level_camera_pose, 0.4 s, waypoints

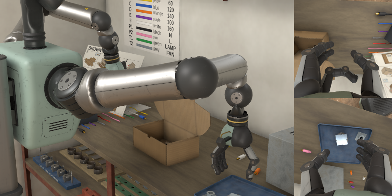R 253 623 1279, 0 100 0, -80 0 60, 71, tips 0 -45 145, 23 43 147, 0 44 146, -23 44 146. L -118 555 1814, 13 99 8, -53 0 85, 44, tips 0 30 147, 23 -31 146, 0 -31 147, -23 23 93. Base. Camera 1591, 0 30 96, 100 1 0
R563656570500600500420500560071t500500500i500500500m500500500r500500500 L470639704513599508447500585044t500500500i500500500m500500500r500500500 B500500500

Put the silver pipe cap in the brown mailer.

R563671569500600500419500559072t500499500i500501500 L471639704513599508447500585044r500500501
